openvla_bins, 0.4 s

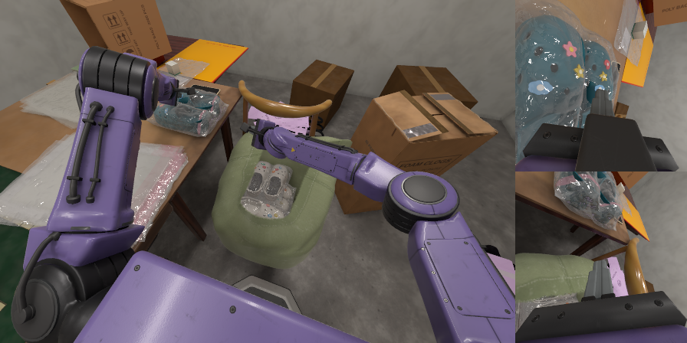R -24 -162 726, -44 -38 81, 23 -92 -30, 0. L -334 -321 794, -9 -27 96, 22 -95 -24, 0. Camera 1320, 0 -59 -81

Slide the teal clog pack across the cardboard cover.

128 128 128 128 128 128 0 165 155 109 127 130 130 0
